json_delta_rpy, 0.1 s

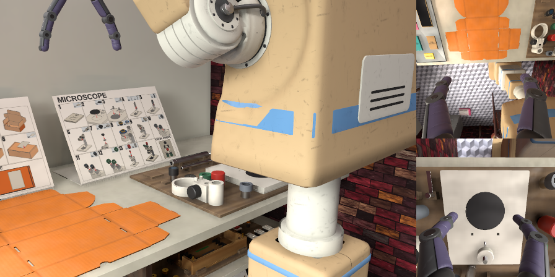R 397 -320 75, -19 1 -98, 4 100 0, 105, tips 0 -61 146, 0 60 147. L 350 290 438, 0 0 -100, 0 -100 0, 126, tips 0 75 146, 0 -74 147. Base. Camera -399 668 452, 70 -67 -24, -69 -73 1

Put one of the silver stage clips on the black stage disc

{"right": {"position": {"x": -6.9, "y": -10.0, "z": -1.0}, "rotation": {"roll": -0.4, "pitch": -0.3, "yaw": -0.5}, "grip": 0.64, "thumb": {"thumb_x": 0.0, "thumb_y": -2.0, "thumb_z": 0.0}}}
